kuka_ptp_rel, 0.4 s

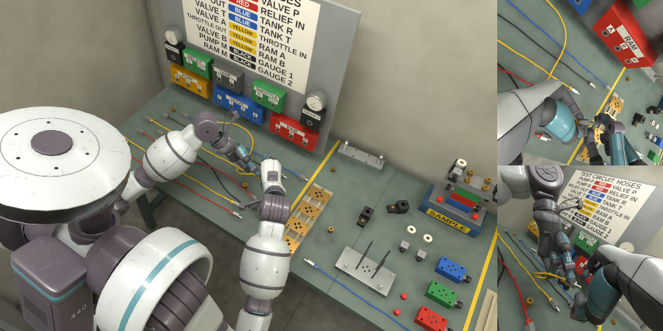R joints 22 18 -10 126 30 -53 -8, 643 -92 931, 47 26 -84, 73 42 54, 19, tips 24 31 133, 26 85 135, 8 56 87. L joints 41 15 -23 110 51 -93 106, 627 -57 928, -15 -94 -32, -43 -23 87, 1, tips 21 -43 153, 24 -73 155, 9 -56 78. Torso joints 499. Base. Camera -71 -464 2067, 50 32 -80, 56 -83 2

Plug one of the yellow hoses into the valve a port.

R: PTP_REL {A1 0.85, A2 3.14, A3 6.29, A4 3.79, A5 2.50, A6 -5.89, A7 3.74}
R: GRIP(18.9)
R: SET_middle({middle_x 0.0, middle_y -0.3, middle_z 2.2})
L: PTP_REL {A1 -0.15, A2 0.15, A3 0.17, A4 0.15, A5 0.17, A6 0.01, A7 -0.09}
L: GRIP(0.0)
